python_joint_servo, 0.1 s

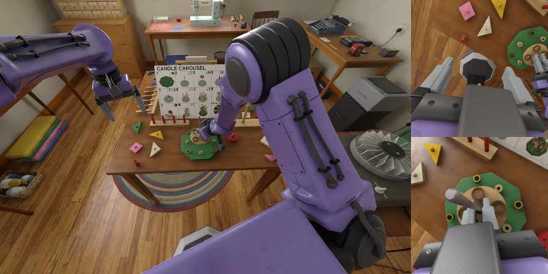R joints 137 -12 -4 116 141 -32 -135, 558 -183 860, 59 25 -77, 39 -92 0, 15. L joints 140 -7 22 65 17 -90 50, 582 73 1066, 0 0 -100, 0 -100 0, 94. Torso joints 715. Base. Camera 119 -29 1424, 56 -24 -79, -39 -92 0
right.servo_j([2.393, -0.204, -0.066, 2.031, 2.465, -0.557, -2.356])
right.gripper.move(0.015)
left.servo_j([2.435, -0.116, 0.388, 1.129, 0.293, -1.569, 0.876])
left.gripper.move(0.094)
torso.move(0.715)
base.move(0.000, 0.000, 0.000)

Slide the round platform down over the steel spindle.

right.servo_j([2.309, -0.227, -0.084, 2.002, 2.560, -0.609, -2.404])
right.gripper.move(0.008)
left.servo_j([2.436, -0.115, 0.388, 1.132, 0.292, -1.568, 0.876])
